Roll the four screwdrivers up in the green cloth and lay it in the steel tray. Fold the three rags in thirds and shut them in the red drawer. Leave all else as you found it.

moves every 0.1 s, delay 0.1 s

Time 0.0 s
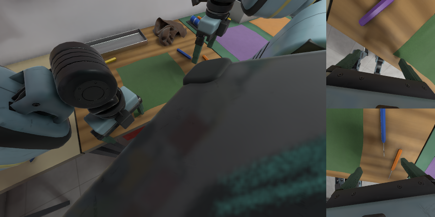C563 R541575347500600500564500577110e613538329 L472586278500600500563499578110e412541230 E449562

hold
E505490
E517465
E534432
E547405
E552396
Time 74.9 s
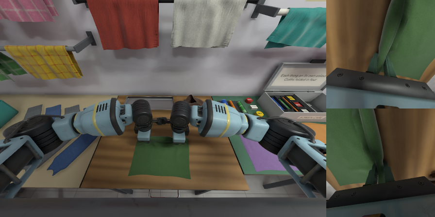C549 R515633310500600502502498600018e590578288 L481633314500600502498502400017e408576290 E500548

R500494500509500500500 L500494500509500500500
R500495499509500500500 L500494501509500500500
R501495500510500500497 L500495501510500500497
R501495500510500500500 L500495500510500500500
R500496500511500500500 L500496500511500500500
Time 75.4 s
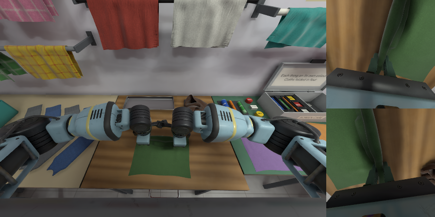C549 R515630310500598519502481598017e592577287 L481630314500598519498519402016e405575289 E500548

R500497501512500500500 L500496500512500500500
R500498501514500499500e501498501 L500497500514500500500e497499500
R500497502515500499500 L500497501515500500500
R500497502516500499500 L500498501516500500500
R500497502517500500500 L500498500516500500500
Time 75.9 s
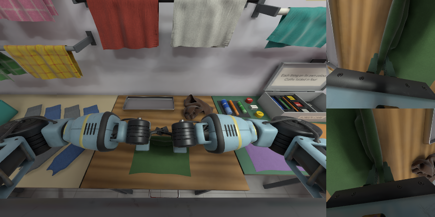C549 R515629310501591541502459591017e593576287 L481628314501591542498542409016e404575289 E500548

R500498502517499500500 L500498500517500500500
R500497503516500500500 L500497501517500500500
R500498502515500500500 L500498501515500500500
R500498502514500500500 L501498501514500500500
R500499502513500499500 L500498501512500500500
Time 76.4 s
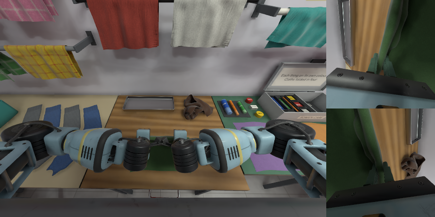C549 R515627311500575566502434575017e592579286 L481627315501575566498566425016e404578287 E500548

R500499502511500499500 L500499501510500500500
R500499501507500500500 L500499501507500500500
R500499500504500500500 L500500500505500500500
R500501500502500500500 L500501499
R500502499 L500502499e502498502
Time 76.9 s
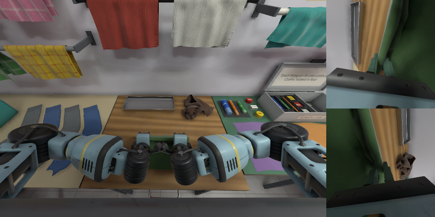C549 R515627312501564576502424564017e590581286 L481626315501564577499577436016e405581286 E500548

R500503499 L500503498499500500500
R500504498499500500500 L500504498
R500505497498500500500 L500505497498500500500
R500505497497500500500 L500505497497500500500
L500503498
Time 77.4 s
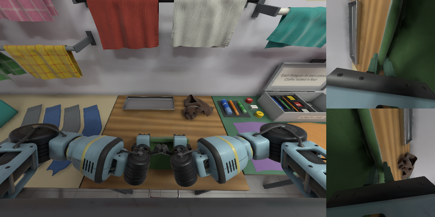C549 R515629311501566575501425566017e590582285 L481628314501566575499575434016e406581286 E500548

hold
hold
R501502499492500500500e502494502 L500502499492500500500
R500503498486501500500 L500504498486500501500
R500502498486501501500 L500503498486500500500
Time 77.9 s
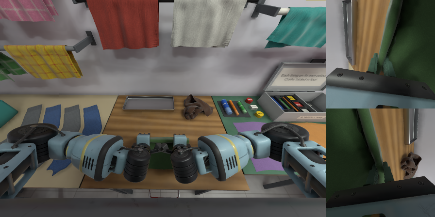C549 R515630310501572569501431572017e591582286 L481629313501572569499569428016e405581286 E500548

R500502497490500501500 L500502497490500500500
R500501497 L500500498495500500500
R500500498499500500513 L500499498498500500513
R500499498
R499499497499500500513 L500498499500500500514
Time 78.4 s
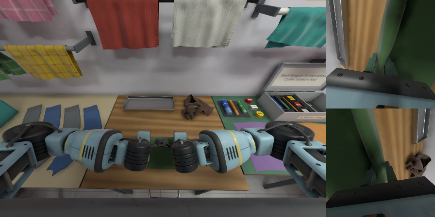C549 R515630309501579561502439579030e592580286 L481630312501580560498560420029e404579287 E500548

R499499497 L500498497
R500501496498500499508 L499500496499500500507
R500499495497500500500 L500499496498500500500
R500500495496500500506 L500499495497500500506
R500498496496500500500 L500497495496500500500
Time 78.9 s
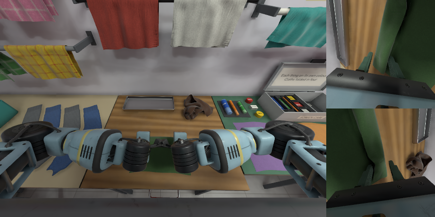C549 R515629308500581558502442581051e592580286 L481628311501581559498559419051e404579287 E500548

R500497496495500500505 L500496496495500500505
R500495496494500500500 L500495497493500500500
R500495496492500500500 L500495497492500500500
R500495497491500500500 L500495498491500500500
R500496498490500500500 L500496498490500500500
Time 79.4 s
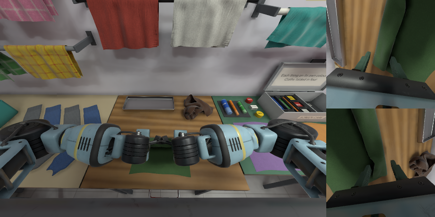C549 R515627305501588547502453588056e592578286 L481626308501588547498547412056e404577288 E500548

R500496500490500500500e501492503 L500497499490500500500
R500497501489500501500 L500497500489500500500
R500497501488500501500 L500497502488500500500
R500498502486500500500 L500498502487500500500
R500498503485500500500 L500499503485500500500
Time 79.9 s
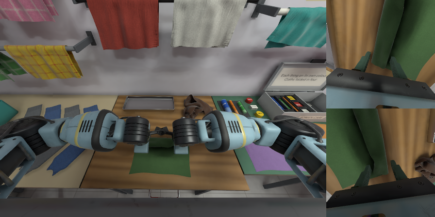C549 R515625305500596529502471596056e593576287 L481624308501596529498529404056e404575288 E500548

R500499503485500500500 L500499504484500500500e504493505
R500499504484500500500 L500499504484500500500
R499499504484500501500 L500499504484500500500
R499499503490500501500 L500499503490500500500
R500500501496500500500
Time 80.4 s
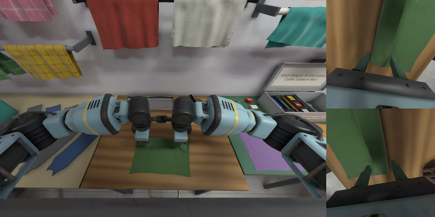C549 R515624307500600501502499600056e591574289 L481624310500600500498500400056e406572291 E500548

hold
L500500500500500500500
hold
R500501500500500500507 L500501500500500500507
R500504499 L500504498
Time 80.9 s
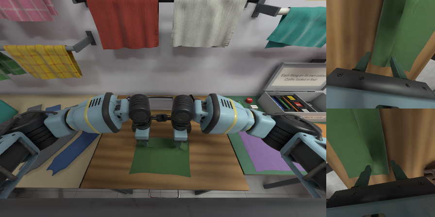C549 R515624307500600500502500600056e591574289 L481624310500600500498500400056e407572291 E500548

R500508498500500500504 L499508497500500500510
R500509498 L499510497
R500509499 L500509498
R500509500 L500508499
R501509500 L500508500
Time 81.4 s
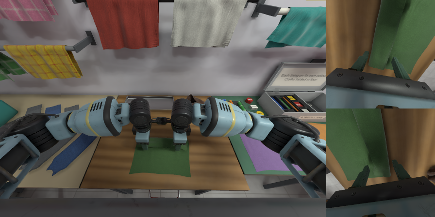C549 R515628307500600500502500600066e591576288 L481628309500600500498500400066e406574290 E500548

R500508500 L500509500
R500508500 L500508500
R500507500 L500507500
R500507500 L500507500
hold
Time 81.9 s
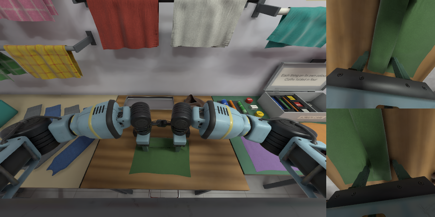C549 R515633307500600500502500600066e591578287 L481632309500600500498500400066e406576289 E500548

hold
hold
R500500499500500500497 L500500500500500500497
L500500499
R500500499500500500497 L500500499500500500497
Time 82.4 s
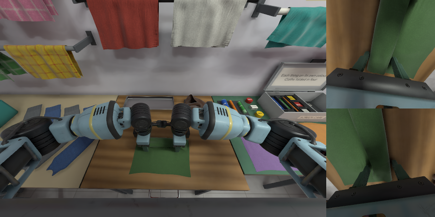C549 R515633307500600500502500600063e591579287 L481633309500600500498500400063e407577289 E500548

R500500499 L500500499
R500500499500500500497 L500500499500500500497
R500500498 L500500498
R500500498500500500497 L500500499500500500497
L500500499
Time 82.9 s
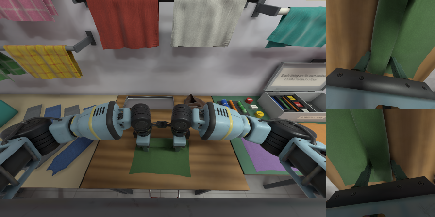C549 R515633306500600500502500600054e591579287 L481633309501600500498500400054e406577289 E500548

R501500500500500500497 L500500499500500500497
hold
R500500500500500500497 L500500500500500500497
hold
R499500500500500500497 L500500500500500500497
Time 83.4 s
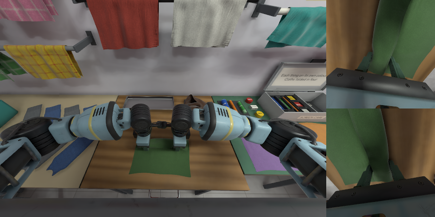C549 R515633306500600500502500600048e591579287 L481633308500600500498500400048e406577289 E500548

hold
R500500500500500500497 L500500500500500500497
hold
R500500500500500500497 L500500500500500500497
hold
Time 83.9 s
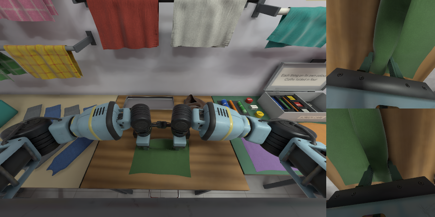C549 R515633306500600500502500600039e591579287 L481633308501600500498500400039e406577289 E500548

R500500500500500500497 L500500500500500500497
hold
R500500500500500500497 L500500500500500500497
hold
R500500500500500500497 L500500500500500500497
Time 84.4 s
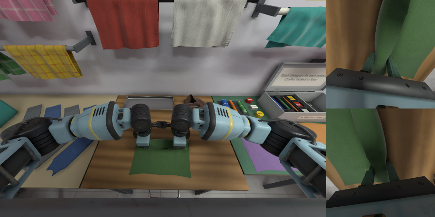C549 R515633306500600500502500600033e591579287 L481633308501600500498500400033e406577289 E500548

hold
L500501500500500500497
hold
hold
R500501500500500500497
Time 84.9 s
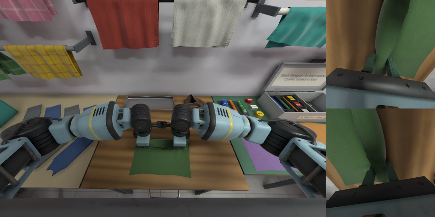C549 R515633306500600500502500600031e591579287 L481632308501600500498500400031e406577289 E500548

hold
hold
hold
R500500500500500500493 L500500500500500500493
hold
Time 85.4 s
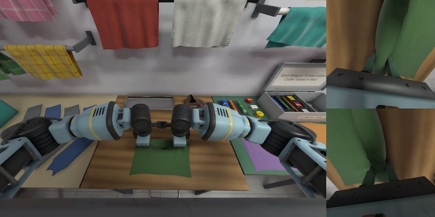C549 R515633306500600500502500600023e591579287 L481633308500600500498500400031e406577289 E500548

R500499500500500500493
L500500500500500500493
R500500500500500500493
L500500500500500500493
R500501500500501500493
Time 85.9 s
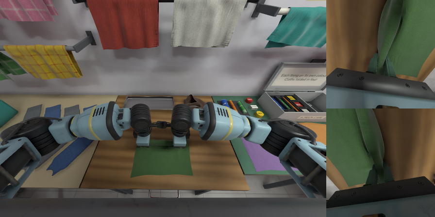C549 R515633306500600500501500600017e591579287 L481632308500600500498500400016e406577289 E500548

L500500500500500500493
hold
hold
R501498505504500500500 L500498503504501500500
R501496508509500500500 L500496507508501500500
R500495510511500499500e502493502 L500495508510500500500
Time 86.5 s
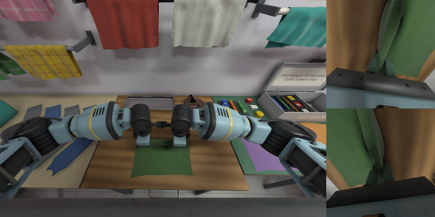C549 R515633306500600502502498600017e591579287 L481632309501600503498503400016e406577289 E500548

R500495508511500499500 L500495508511500500500
R499495507511500500500 L500495508511500500500
R500497505512500500500 L500496506512500500500
R500496504513499500500 L501496504513500500500
R500497503514499500500 L500497503514500500500
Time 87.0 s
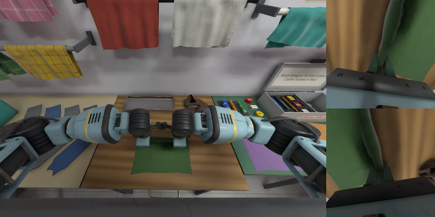C549 R515631310500597523502477597017e592577287 L481630313500597522498522403016e405576288 E500548

R500498503516500500500 L500497503516500500500
R501498502518500499500 L499498502518500500500
R501498502518500499500 L500498502518500500500e500503499
R500498502518500500500 L500497502518500500500
R500498502518500500500 L501497502518500500500
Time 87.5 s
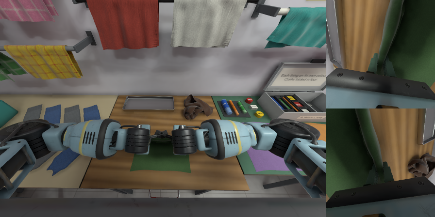C549 R515629312500585553502447585017e593579286 L481628315501585553498553415016e404578287 E500548

R500498502517500499500 L500498501517500500500
R500498501515500499500e495503500 L501498501515500500500
R499498500512500500500 L500498501512500500500
R500499501509500500500 L500499500509500500500
R500500501505500500500 L500500500505500500500
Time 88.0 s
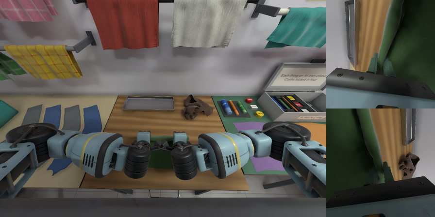C549 R515628312501568573502427568017e591581286 L481627315501568573498573432016e405581286 E500548

R500501500501500500500 L500501499501500500500
R500503498497500500500 L500502498497500500500
R500504497493500500500 L500504497493500500500
R501505496490500500500 L500505497491500500500
R500505496490500500500 L500505496490500500500
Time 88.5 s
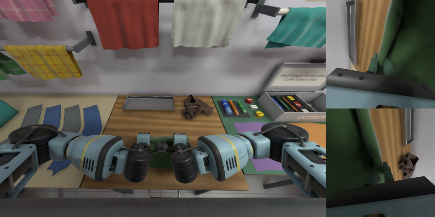C549 R515629312500569573502427569017e591582285 L481628314501569573498573431016e405582286 E500548

R500504496492500500510 L500504496491500500510
R500501496494500500506 L500501497494500500507
R500499497495500500509 L500499498495500500511
R500500498496500500500 L500499498496500500500
R500499497496500500511 L499499497497500500510
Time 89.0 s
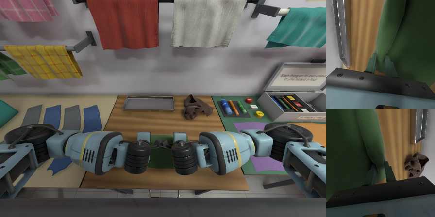C549 R515630310500578562501438578030e592581285 L481629313501579562498562421030e404580286 E500548

R500499496497500500500 L499498497497500500500e500496502
R500500496498500500508 L500499496497500500508e500496502
R500498496498500500500 L500498496498500500500
R500499496497500500507 L500498495497500500507
R500497496496500500500 L500496496496500500500
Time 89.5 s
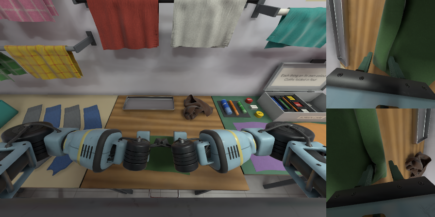C549 R515629308500581559502441581046e592581285 L481629311501581558498558419046e404579287 E500548

R500496496495500500506 L500495497495500500505
R500494496493501500500 L500494497494500500500
R500494496492501500503 L500495496493500500504
R500495497491500500500e501492504 L500495497491500500500
R500495499491500500500 L500496498490500500500
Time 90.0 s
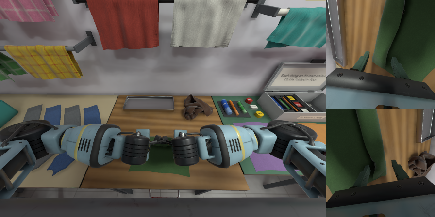C549 R515627306501587550502450587062e592580286 L481626309501587550498550413062e404577287 E500548

R500496500490500500500 L500497500490500500500
R500498500489500500503 L500498501489500500503
R500498501487500501500 L500498501488500500500
R500498502486500501500 L501498502487500500500
R500499503486500500500 L500499503485500500500
